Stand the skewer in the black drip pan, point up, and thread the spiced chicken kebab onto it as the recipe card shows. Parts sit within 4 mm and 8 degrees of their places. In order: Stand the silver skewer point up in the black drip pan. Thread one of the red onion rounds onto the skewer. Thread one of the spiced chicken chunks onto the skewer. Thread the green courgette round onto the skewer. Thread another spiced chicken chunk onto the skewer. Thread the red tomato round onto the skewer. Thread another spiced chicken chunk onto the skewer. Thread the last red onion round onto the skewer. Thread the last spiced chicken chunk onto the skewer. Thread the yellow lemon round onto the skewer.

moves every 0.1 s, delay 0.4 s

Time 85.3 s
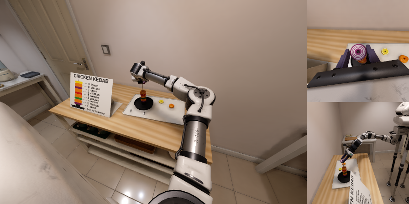C538 R479594435503568574600499498049e541556328

R499513499500500500514
R500507500
hold
hold
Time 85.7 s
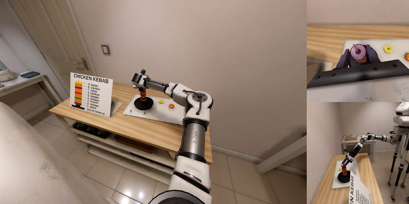C538 R479608435502568574600499498049e542562329

hold
hold
hold
hold
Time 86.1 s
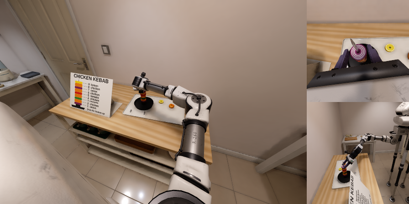C538 R479612434502568574600499498061e542564330

R500495492
R500491484
R502488478
R504489476
R508493479
R513498484
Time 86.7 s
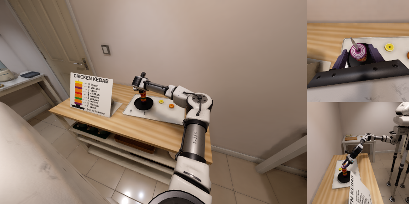C538 R479611432502568574600499498063e543564329

R521505490
R528512493e522502487
R537519496500501500500e526506484
R544523497e529508481
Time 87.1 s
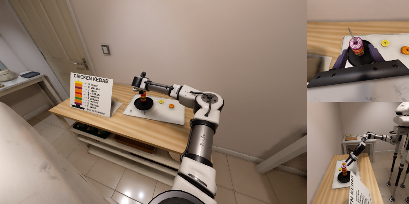C538 R481607424502567574600499498063e549560326

R549525497
R550525496
R549525497501501500500
R549525497
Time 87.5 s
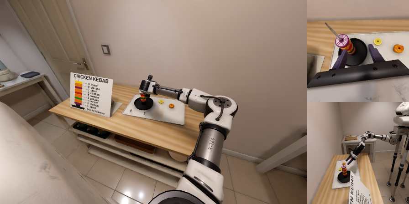C538 R491611421503567574600499497063e558561320

R549526497
R550525497
R547524497
R543521497501501500500e515509482
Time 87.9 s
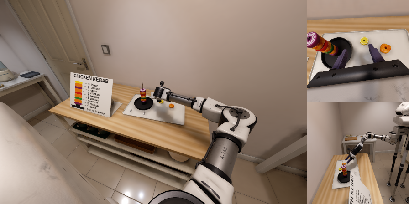C538 R513622420503567574600499496063e570566312

R531516497
R520510498
R510506499
hold
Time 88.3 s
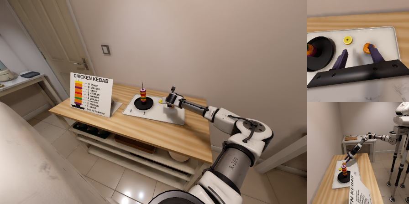C538 R532632418503567575600500496063e579572303

hold
hold
hold
hold
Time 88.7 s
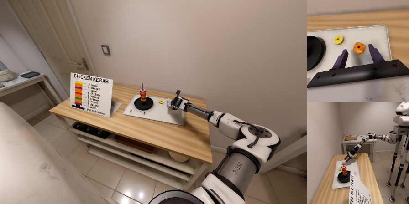C538 R539636418504566575600500495063e582575299

hold
R500509506
R501518511
R501524514
R501522514
R500519511
R500514508
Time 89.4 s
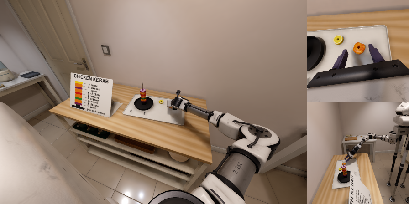C538 R540636418504566575600500495063e582575299

R500507505
R500502502
hold
R500500500500500500478
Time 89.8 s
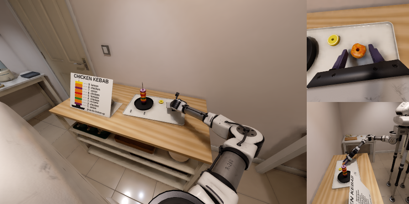C538 R540646424504566575600500495063e579581304

hold
R500500500
hold
hold
hold
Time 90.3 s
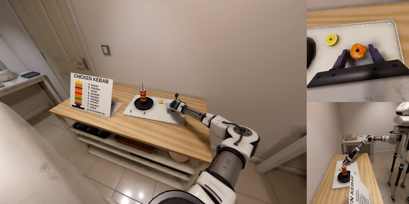C538 R540648425504566575600500495063e578583304

hold
R500500500500500500496
hold
hold
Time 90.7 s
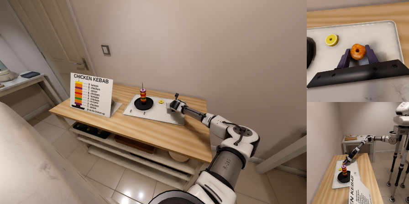C538 R540648425504566575600500495043e578583305

R500490500
R499480500
R495469500
R489466499
R479465499
R471465499
R463464499
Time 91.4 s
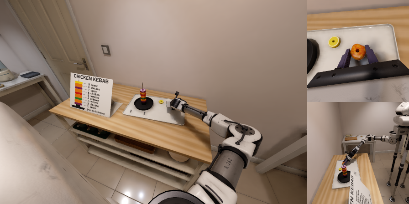C538 R540643425504566575600500495043e578580304

R460462498
R458461498
R457460498e481476514
R457460499e479475514
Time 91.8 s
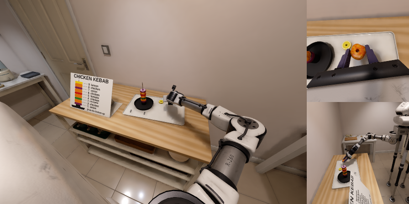C538 R531629425504566575600499495043e577572306

R457461498e477476514
R458461498e477478513
R458462498e475479513
R460462499e475480512
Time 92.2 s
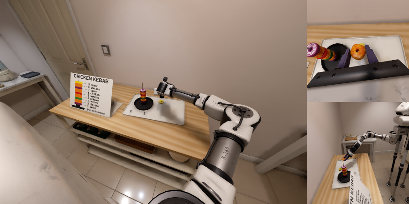C538 R514613424504566575600499495043e570563311

R463465499e475482511
R473474499
R482484499
R492492500
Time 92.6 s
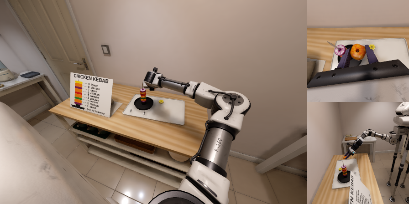C538 R497597423504566575600499495043e561554316

R496497500
hold
hold
R500500500
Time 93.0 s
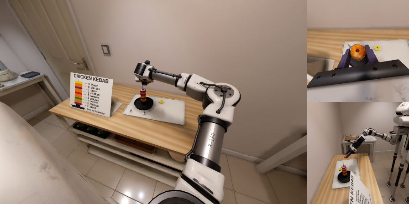C538 R487587423504566575600499495043e553548320

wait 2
R494498509
R488496518
R483496525
R483498526
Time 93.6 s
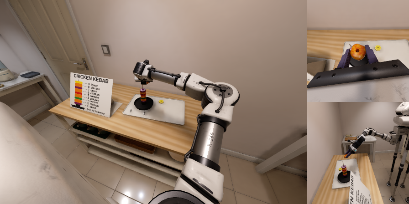C538 R486587423504566575600499495043e552548320

R488504520
R493511511
R498515504e498506503
R499518501e501505501
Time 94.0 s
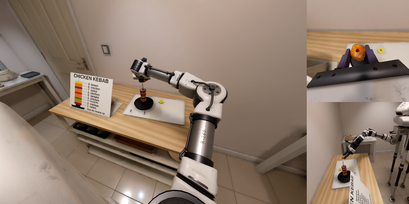C538 R481586430504566575600499495043e546549324

R500526500e502509502
R500534500e503515503
R501535500e503516503
R500529500e503514502
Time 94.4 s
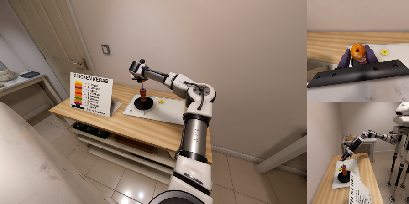C538 R479590435504566575600499495043e540553328

R500522499e502509501
R500515500500500500520e501507501
R500508500
hold
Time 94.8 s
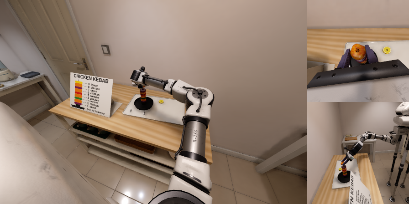C538 R479601435504566575600499495043e541557328

hold
hold
R500500500
hold
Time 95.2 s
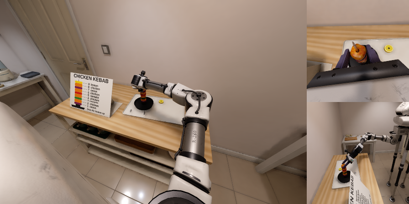C538 R479608435504566575600499495057e542561329

hold
R500496492
R500491484
R501487477
R503488474
R507492478
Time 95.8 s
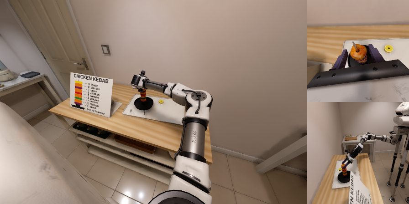C538 R479608434504566575600499495063e542560329

R512498483500499500500
R519505490
R525510494e521501488
R529516498500499500500e522504487
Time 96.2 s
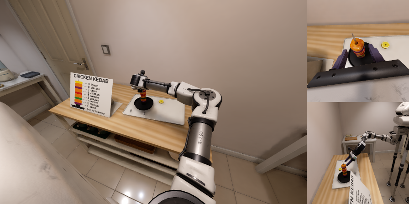C538 R479603425504566575600499495063e547557326

R531519500500498500500
R531522503
R531522506500499500500
R530525509500498500500
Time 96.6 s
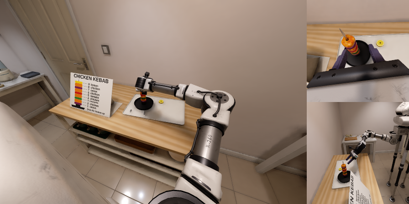C538 R488606421503566575600499496063e554556322

R529527512
R529529515501498500500
R528531517
R527533519501499500500
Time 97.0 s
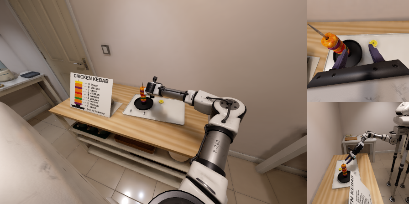C538 R500614423502566575600499499063e562560317

R524531520501498500500
R518525516e498513503
R512516510
R506507505
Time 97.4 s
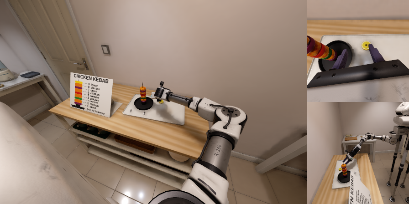C538 R511626429500565576600499501063e567568315

R504503502
R501501501
hold
hold
